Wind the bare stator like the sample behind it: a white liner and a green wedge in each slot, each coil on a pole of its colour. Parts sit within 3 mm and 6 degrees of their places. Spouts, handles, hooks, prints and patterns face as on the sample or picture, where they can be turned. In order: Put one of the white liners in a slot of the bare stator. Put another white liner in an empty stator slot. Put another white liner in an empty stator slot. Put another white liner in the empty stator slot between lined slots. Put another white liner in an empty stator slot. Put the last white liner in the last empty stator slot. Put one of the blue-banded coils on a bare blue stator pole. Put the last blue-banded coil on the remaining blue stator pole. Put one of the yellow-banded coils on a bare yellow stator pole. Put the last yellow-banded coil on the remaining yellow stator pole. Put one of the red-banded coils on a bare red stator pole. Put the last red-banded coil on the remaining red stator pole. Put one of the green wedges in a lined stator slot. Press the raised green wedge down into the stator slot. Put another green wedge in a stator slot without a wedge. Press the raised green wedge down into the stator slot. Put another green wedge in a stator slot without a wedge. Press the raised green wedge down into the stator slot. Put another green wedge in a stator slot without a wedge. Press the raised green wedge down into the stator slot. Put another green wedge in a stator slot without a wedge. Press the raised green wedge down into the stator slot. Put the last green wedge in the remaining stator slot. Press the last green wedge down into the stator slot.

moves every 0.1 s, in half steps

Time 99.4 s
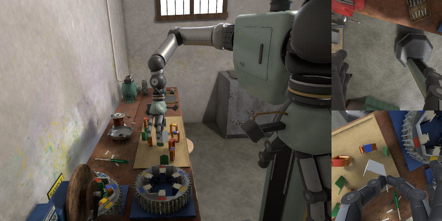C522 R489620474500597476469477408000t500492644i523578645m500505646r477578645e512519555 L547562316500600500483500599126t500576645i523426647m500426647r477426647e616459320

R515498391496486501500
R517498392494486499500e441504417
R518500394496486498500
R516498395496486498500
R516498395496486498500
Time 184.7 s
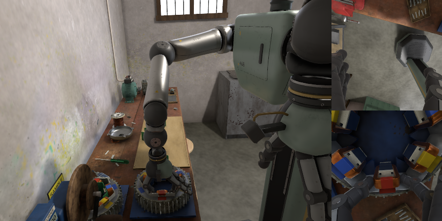C522 R491644404505600501600495502041t500470645i523593637m500529647r477601630e496529464 L547562316500600500483500599126t500576645i523426647m500426647r477426647e616458320

R503498500t500499500m500501500
R503496500t500499500i500499500m500501500r500499501
R503490500t500497500i500501500m500503500r500498502
R503480500t500494500i500503498m500507500r500499501
R503468500t500494500i500507495r500501499
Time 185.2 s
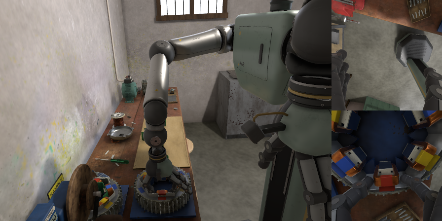C522 R491643404505600501600495502046t500467645i523594636m500531647r477601631e495528465 L547562316500600500483500599126t500576645i523426647m500426647r477426647e616458320

R501464502t500494500i500506495m500504500r500502498
R500470503i500505495m500501500
R502480503t500499500i500503497
Rt500501500i500504496
Ri500503498
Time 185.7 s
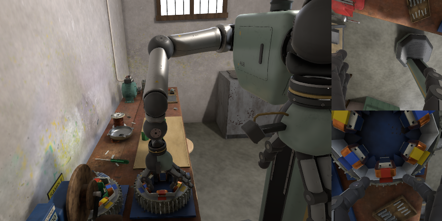C522 R492636404505600501600495502056t500462645i523598633m500535647r477602629e495524466 L547562316500600500483500599126t500576645i523426647m500426647r477426647e616458320

hold
Rt500501500i500504496
hold
R501498502
R501492502t500503500m500496500
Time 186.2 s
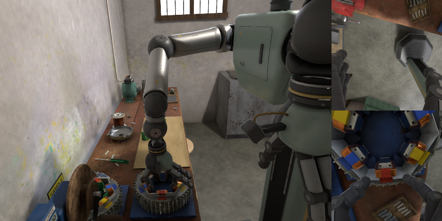C522 R491636404505600501600495502055t500463645i523602630m500535647r477602629e495524466 L547562316500600500483500599126t500576645i523426647m500426647r477426647e616458320

R501482502t500507500m500493500
R501472512500496500500t500510500m500490500e496474505
R504466529499492498500t500512500m500489500
R503468549499484498500t500512500m500488500
R503478566499472498500t500512500m500490500
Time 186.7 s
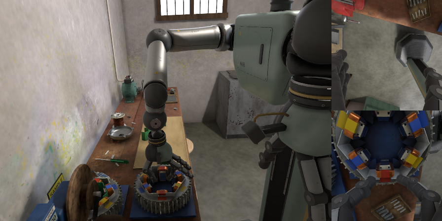C522 R492629409505600501599495509031t500474645i523602629m500523647r477602629e493517472 L547562316500600500483500599126t500576645i523426647m500426647r477426647e616459320

R504488578500464497500t500504499i500499501m500494498r500499501
R506494584500462497500t500501500i500501500m500499500r500501500
R506496584502462496500t500502500m500498500
R506498584502462496500t500502500i500500501m500497500
R505498583500462497500t500508498i500495504m500488496r500497503e499476550
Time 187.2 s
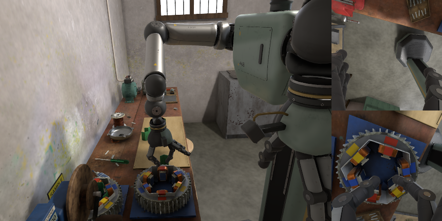C522 R492627429507600503592492539020t500479645i523603629m500517646r477603629e490511488 L547562316500600500483500599126t500576645i523426647m500426647r477426647e616459320

R506498584500462497500t500502500i500499501m500499500r500501499
R506500584502462496500t500503499m500496499r500501499
R505502583502464496500t500499501m500505502r500502498e502496558
R505504583503464498500i500503497e503516569
R505510580503464498500e505530575
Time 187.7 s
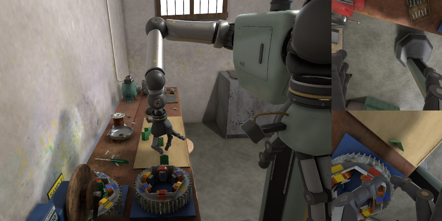C522 R494628454508599508569489571013t500483644i523602630m500514646r477601631e491508505 L547562316500600500483500599126t500576645i523426647m500426647r477426647e616459320

R506520570502466499500r500503497e507542569
R505528558502470499500i500503497e508550556
R505534541503474498500e503546532
R502536520502480499500e501532504
R501532509502486499500e497524492
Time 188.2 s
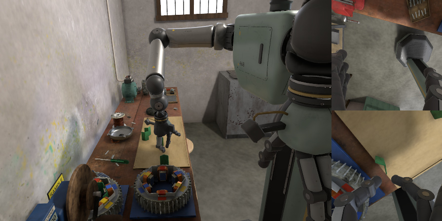C522 R494635467507599511549487586015t500482645i523600631m500515646r477601631e492519517 L547562316500600500483500599126t500576645i523426647m500426647r477426647e616459320

R501522504
R501512502
R501504502
hold
hold
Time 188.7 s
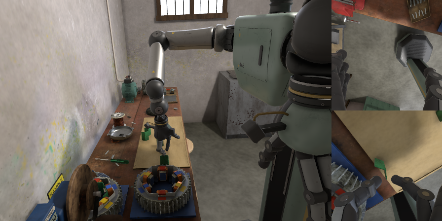C522 R494639467507599512545487588015t500482645i523600631m500515646r477601631e492522516 L547562316500600500483500599126t500576645i523426647m500426647r477426647e617459321

hold
R504514502500502503500e503524508
R503528505e504540509
R503530505e503534505
R501522504
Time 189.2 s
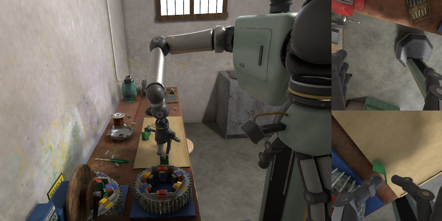C522 R495645468506599511546487588015t500482645i523600631m500515646r477601631e492528518 L547562316500600500483500599126t500576645i523426647m500426647r477426647e617459321

R501512502
hold
hold
R501498502
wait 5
Rt500503500i500502498m500497500r500502498
Rt500505500m500496500
